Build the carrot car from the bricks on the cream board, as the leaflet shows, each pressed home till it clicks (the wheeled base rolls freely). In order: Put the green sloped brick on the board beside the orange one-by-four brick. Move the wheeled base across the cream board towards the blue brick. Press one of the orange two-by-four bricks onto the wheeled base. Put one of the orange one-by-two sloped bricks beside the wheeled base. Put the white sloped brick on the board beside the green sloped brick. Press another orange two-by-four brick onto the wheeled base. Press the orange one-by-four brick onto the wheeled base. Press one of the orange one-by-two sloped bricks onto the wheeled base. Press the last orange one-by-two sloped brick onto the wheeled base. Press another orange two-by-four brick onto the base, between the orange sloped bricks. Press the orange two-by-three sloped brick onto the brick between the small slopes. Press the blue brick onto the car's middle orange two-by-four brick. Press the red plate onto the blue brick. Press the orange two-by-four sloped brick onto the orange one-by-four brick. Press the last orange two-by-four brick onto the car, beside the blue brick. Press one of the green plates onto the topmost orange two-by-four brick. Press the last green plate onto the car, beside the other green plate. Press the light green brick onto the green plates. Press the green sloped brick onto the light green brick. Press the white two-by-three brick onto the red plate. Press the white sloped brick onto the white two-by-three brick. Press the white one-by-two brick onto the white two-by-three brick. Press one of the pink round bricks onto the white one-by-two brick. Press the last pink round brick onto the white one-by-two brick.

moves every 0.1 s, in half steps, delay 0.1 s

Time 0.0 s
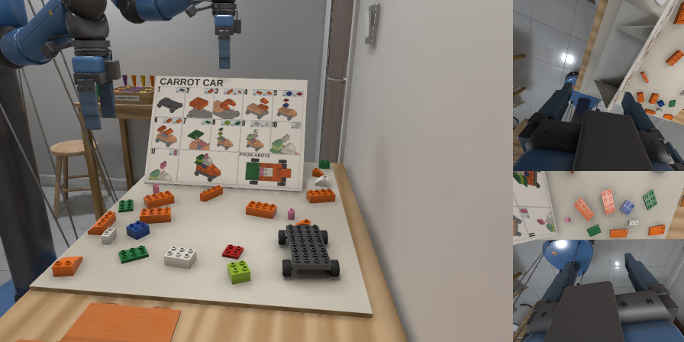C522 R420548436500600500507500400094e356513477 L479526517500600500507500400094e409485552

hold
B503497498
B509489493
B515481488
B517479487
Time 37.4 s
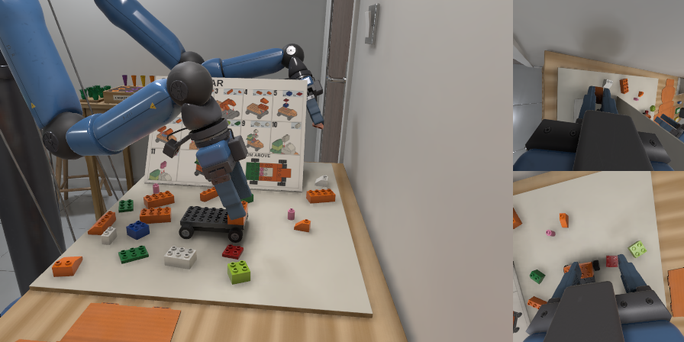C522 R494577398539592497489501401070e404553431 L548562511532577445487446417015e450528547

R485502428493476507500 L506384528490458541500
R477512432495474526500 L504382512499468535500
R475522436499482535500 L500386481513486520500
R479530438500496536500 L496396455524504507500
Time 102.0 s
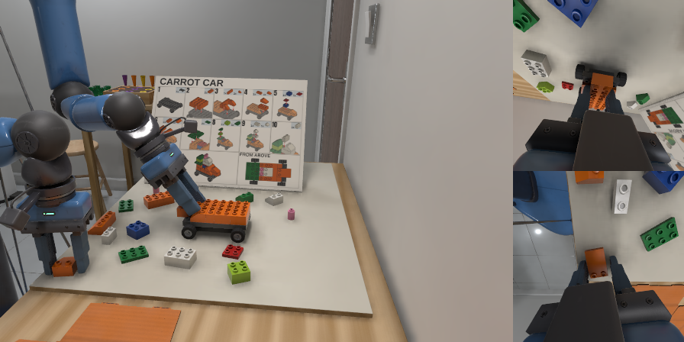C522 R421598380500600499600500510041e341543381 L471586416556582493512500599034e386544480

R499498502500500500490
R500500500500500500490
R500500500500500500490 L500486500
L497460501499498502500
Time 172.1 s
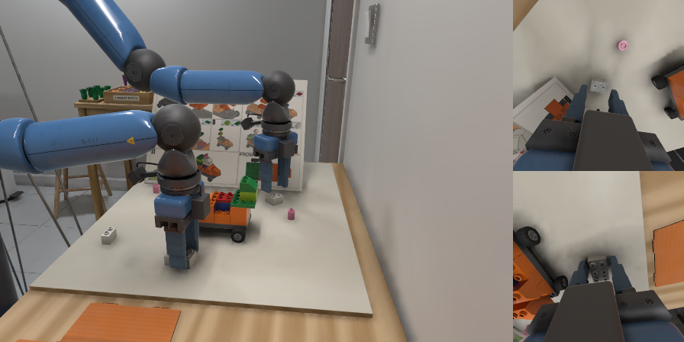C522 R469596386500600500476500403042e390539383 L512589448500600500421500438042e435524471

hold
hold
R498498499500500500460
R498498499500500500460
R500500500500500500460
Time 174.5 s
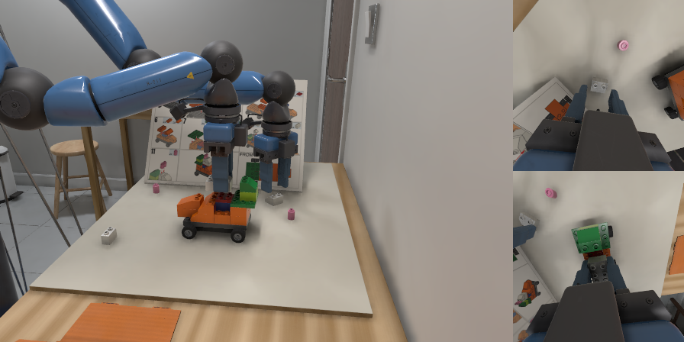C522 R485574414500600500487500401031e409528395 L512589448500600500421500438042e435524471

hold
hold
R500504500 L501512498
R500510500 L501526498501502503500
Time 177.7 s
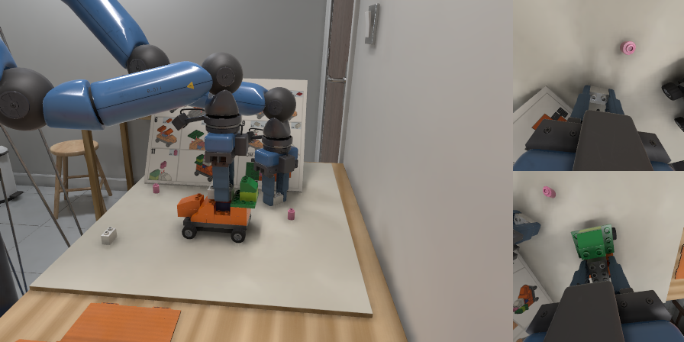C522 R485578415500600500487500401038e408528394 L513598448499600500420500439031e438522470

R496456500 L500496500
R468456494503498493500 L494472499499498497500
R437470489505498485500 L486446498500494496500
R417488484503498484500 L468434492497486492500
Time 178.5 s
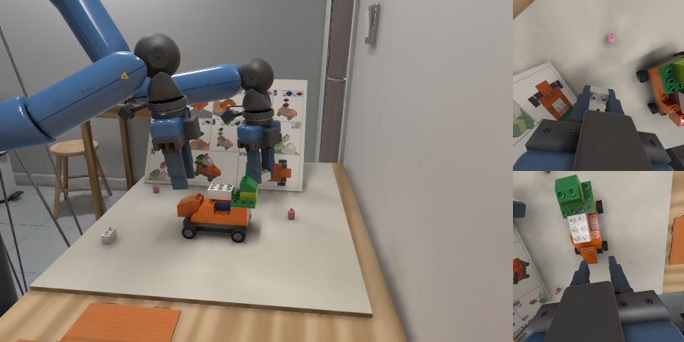C522 R464571410514599504489505401038e383540388 L503581445509600497431504427031e422533472

R390538476497498512500 L417454416491442505500
R400544479495498515500 L436466405495444511500
R419546481494498517500 L457482406501452516500
R442546487496500514500 L475494420505462518500
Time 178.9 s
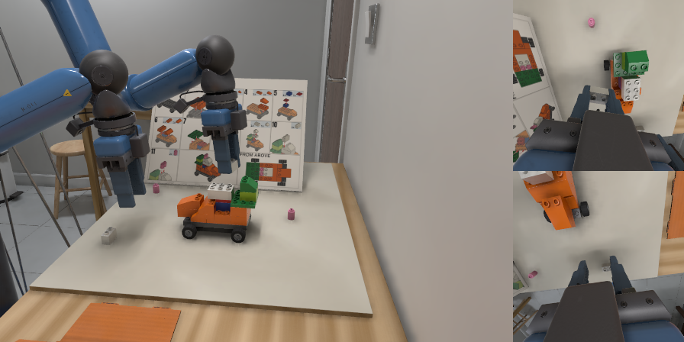C522 R440579406508600502490503401042e363544383 L485570429510599495466499406031e413536469

R468544494498500510500 L487504441504474515500
R486532498 L494508464502486510500
L498504486
L499498497500498500500
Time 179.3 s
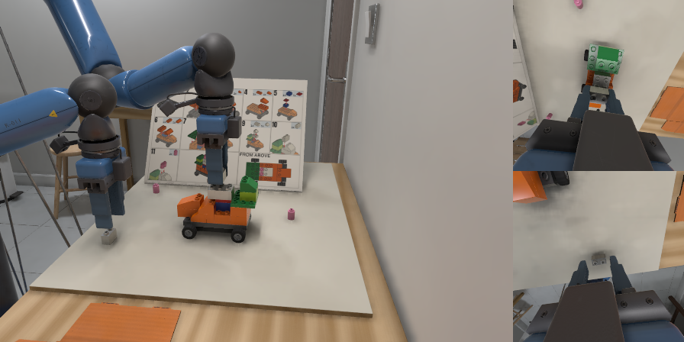C522 R432588404500600500490500400042e356544381 L482571416500600500486500401031e418532460

hold
R498500499
hold
R500500500
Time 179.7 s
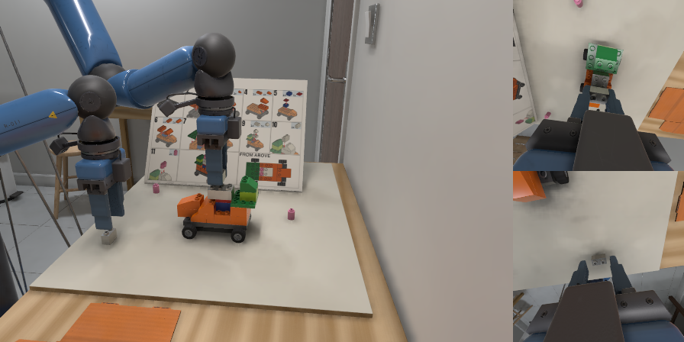C522 R431588404500600500490500400042e356544381 L482570415500600500487500401031e418532460

L498500499
hold
hold
hold
R500512500 L502504501
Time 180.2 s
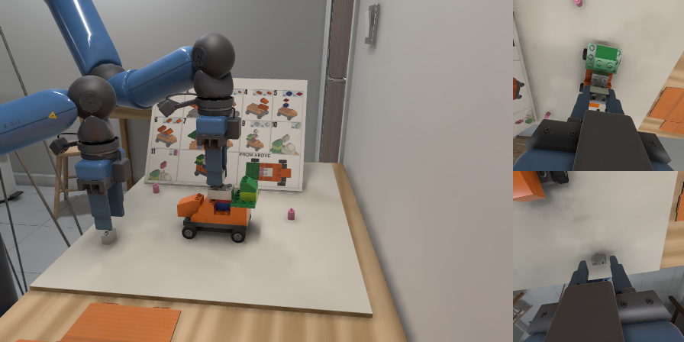C522 R431588404500600500490500400042e356544381 L482571415500600500487500401031e418532460

R500526500499502502500 L503510503
R500532500 L503512503
R499530502 L502510501
R499524502 L500506496
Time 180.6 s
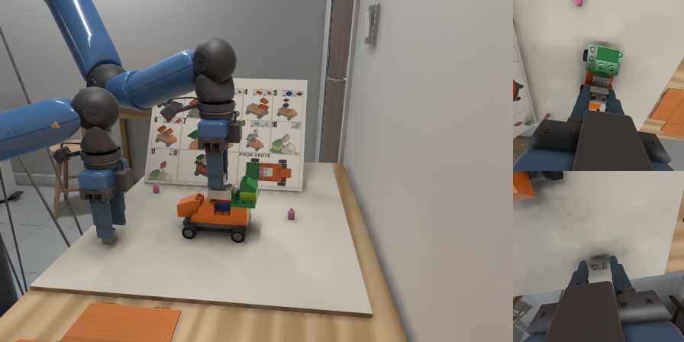C522 R432593404499600500489500401042e356544381 L482573415500600500487500401031e418532460

R500518500 L499504493
L498506495
L498510499
L499516502
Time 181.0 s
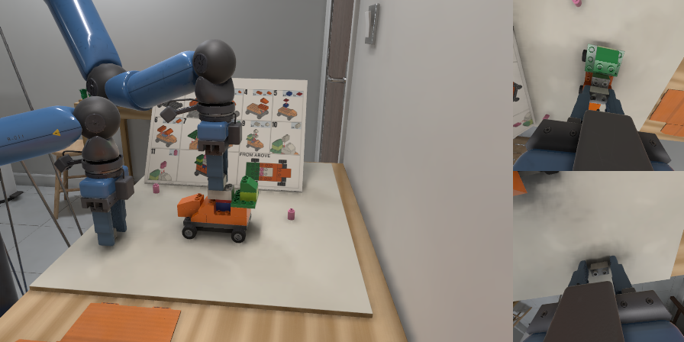C522 R431596404499600500489500401042e356544381 L482573415501600500487500401031e418532460

L500520500
hold
hold
hold
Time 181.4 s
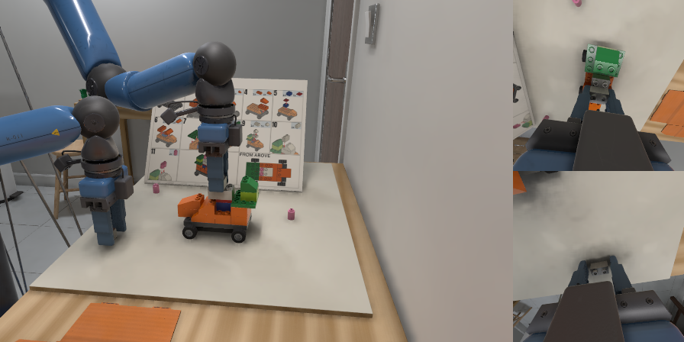C522 R431596404500600500489500401042e356544381 L482574415501600500487500401031e418532460

hold
hold
R503502497
hold
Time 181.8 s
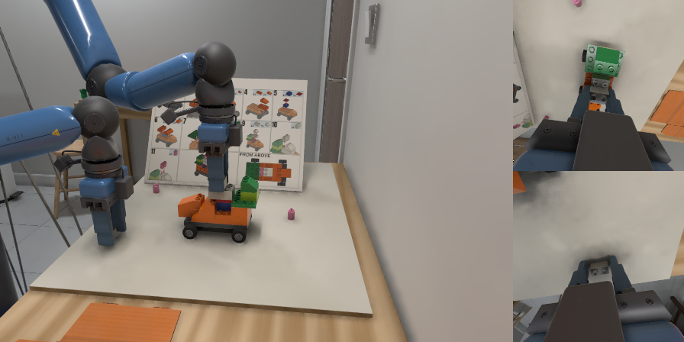C522 R431596404500600500489500401042e356544381 L482574415501600500487500401031e418532460

R503500499
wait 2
L498508499
R503500499500500500460 L498500499501502503510
R501500498500500500460 L498500499501502503507
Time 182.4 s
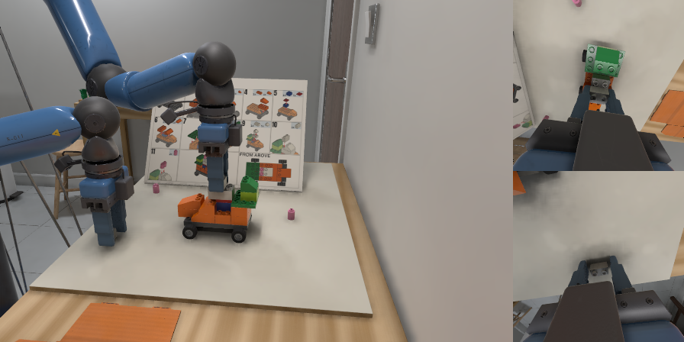C522 R432597404500600500489500401042e356544381 L482574415501600500487500401031e418532460

R500500500500500500460
R500500500500500500460
hold
hold
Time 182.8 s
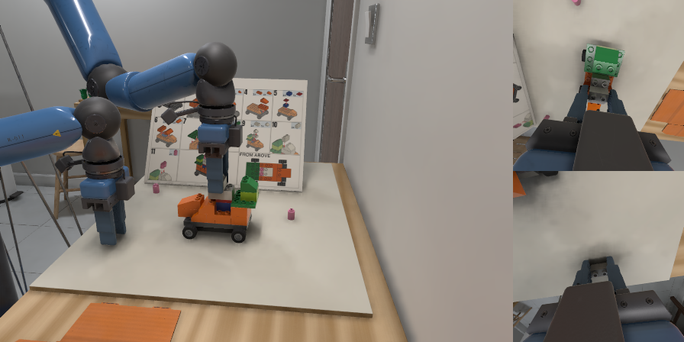C522 R432597403499600500489500401030e356545381 L482574415500600500486500401038e418532460

L500494500
L500478500
L500460504498496499500
L497458521491484491500
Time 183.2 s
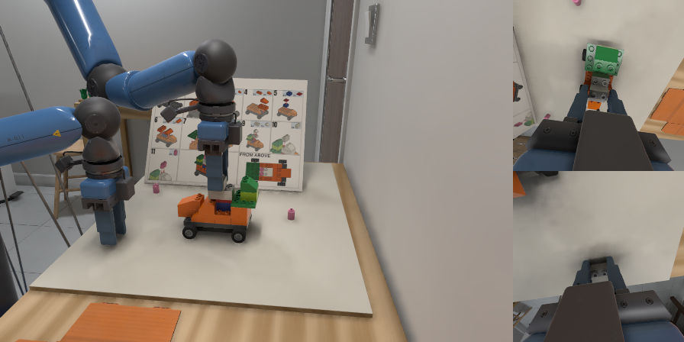C522 R432597403499600500489500401030e356544381 L482572415500600500486500401038e419532460

L493468541485470484500
R497500501 L486484560479454479500
R499494502 L480498572474442479488
R502472501501500498500 L472506575474438484500
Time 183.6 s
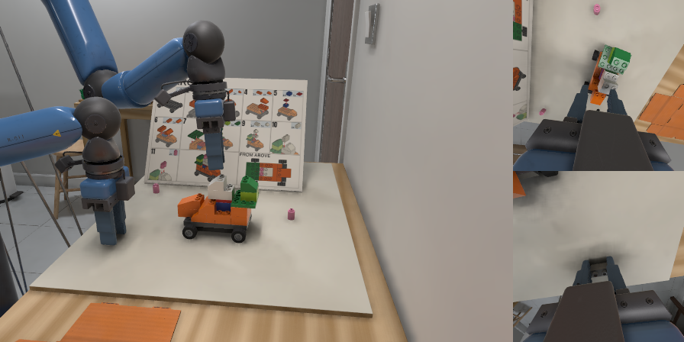C522 R432597403500600500489500401030e356544381 L481565423511599491508490401038e411537468

R510446502502500496500 L466510575475436488500
R532428506501500492500 L457514571473434497500
R559418511503502488500 L450518567474434504500
R583418516504502486500 L442522564479434512500
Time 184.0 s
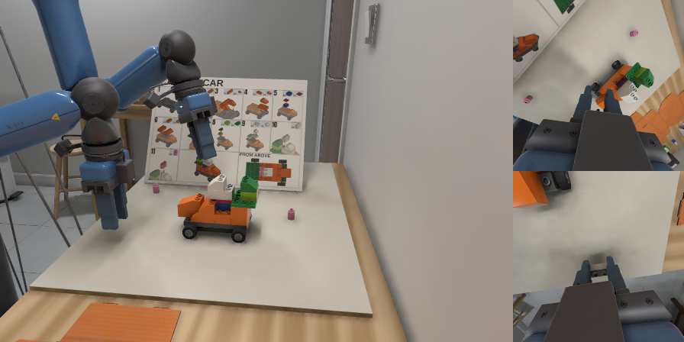C522 R435586404503600501489501401030e358544382 L473567439527594480551469420026e391544482

R600426517504500486500 L435526561483436519500
R610436519503500488500 L430530554485436524500
R614446521501502494500 L424534547489438530500
R616456520500502500500 L423538540493442534500
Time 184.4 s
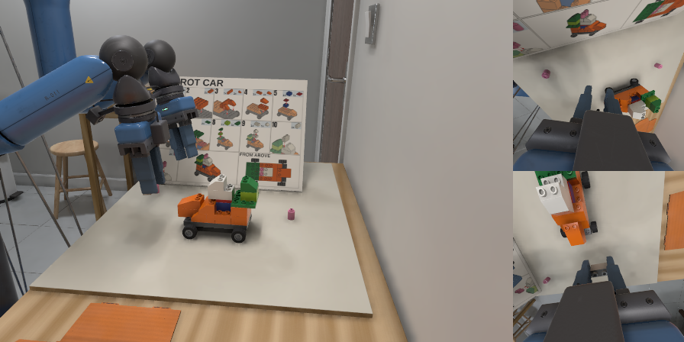C522 R456570408512599504489505401030e377542387 L459572452525595480586469459026e373544489

R614466519499502506500 L426542532497448536500
R604480518496502514500 L436544524501458531500
R589494516495500515500 L451542517504468526500
R561510510497500512500 L466540511503480517500
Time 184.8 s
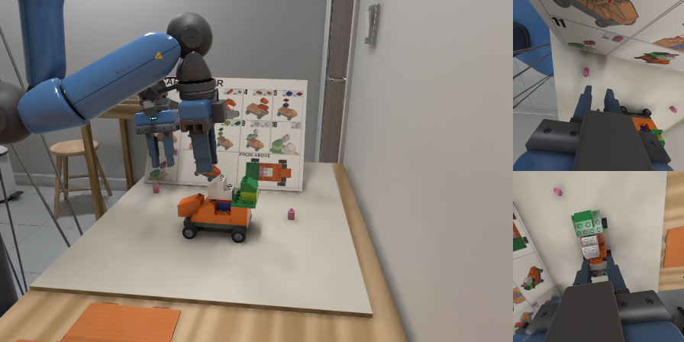C522 R480562412507600502487503401030e403531393 L443581460508598483600491497026e364543491

R535522505499500508500 L482532505500490509500
R514518502498500504500 L491518500
hold
hold
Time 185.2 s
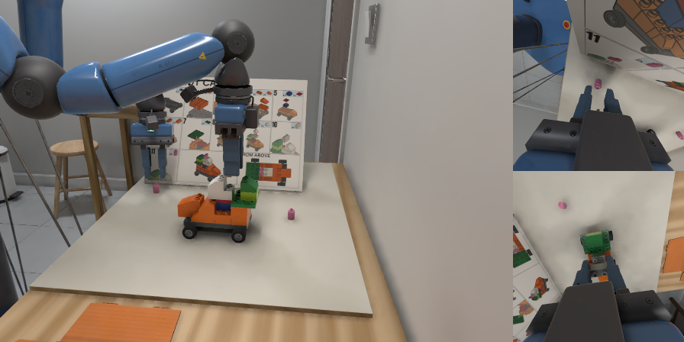C522 R490565414500600500487500401030e414523395 L438588461501599485600500507026e362542492

hold
hold
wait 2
R497500501
hold
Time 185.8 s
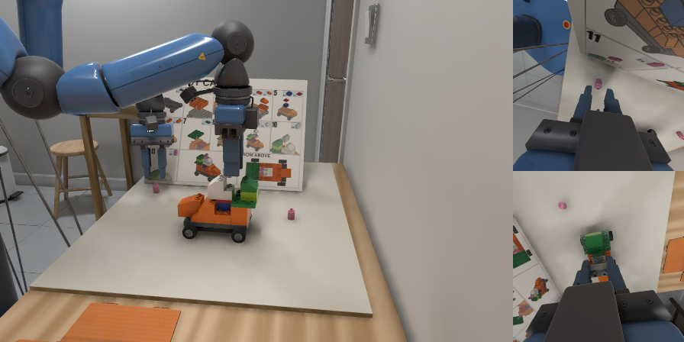C522 R490565414500600500487500401030e414524395 L438588461501599485600500507026e362542492

hold
hold
R504504500 L499514502502498501500
R506508501 L499526502
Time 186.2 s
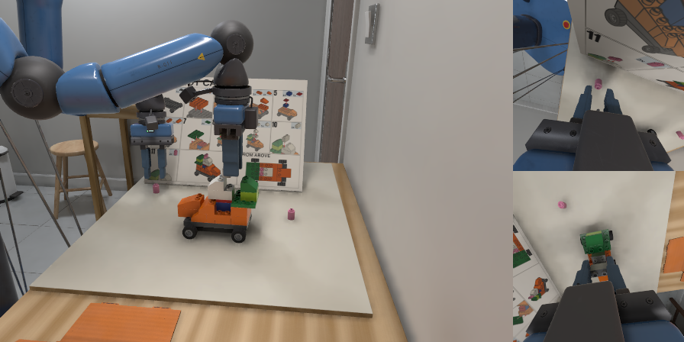C522 R490566414500600500487500401030e414524395 L438588461501599485600500507026e362542492

R504512500 L497530501
R502516501 L500530500
R497514501 L500526500
R496512500 L500518500
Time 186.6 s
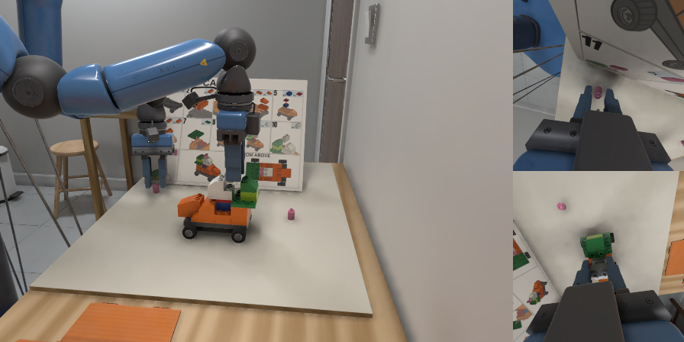C522 R490569414500600500487500401030e414523395 L438595461501599486600500508026e361542492

R496514498
R498516499
R499510502
R499504506
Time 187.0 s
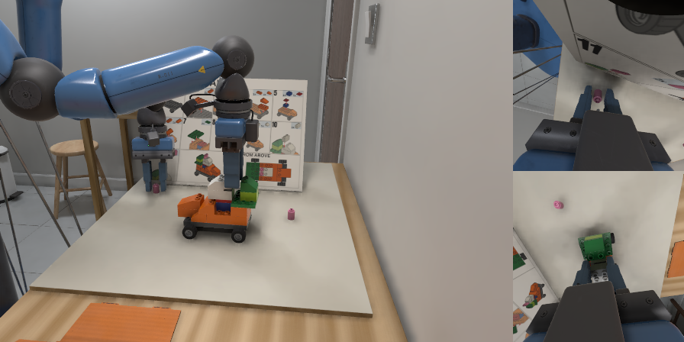C522 R490572414500600500487500401030e413524395 L438597461501599485600500508026e361542492

R500506504
R501508503
R500510500
R500510500
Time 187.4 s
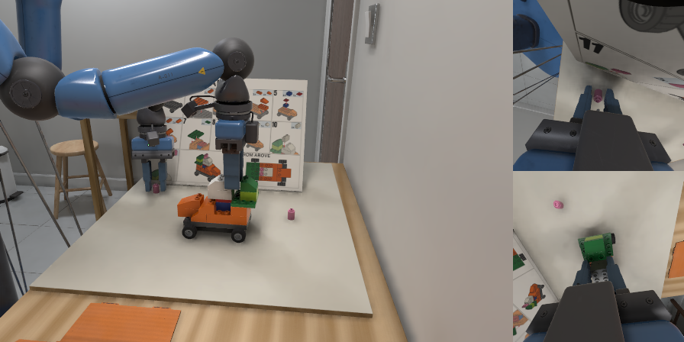C522 R490572414500600499487499401030e413524395 L438597461501599486600500508026e361542492

R498510499
hold
hold
hold
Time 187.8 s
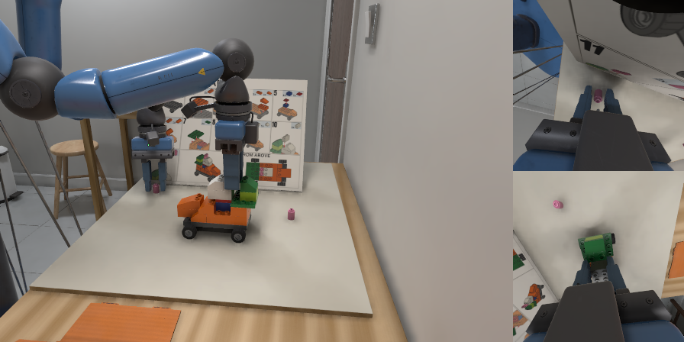C522 R490573414500600499487500401030e413524395 L438597461501599485600500508026e361542492

hold
R500506500
R500502500500500500510 L500500500500500500474
R500500500500500500507
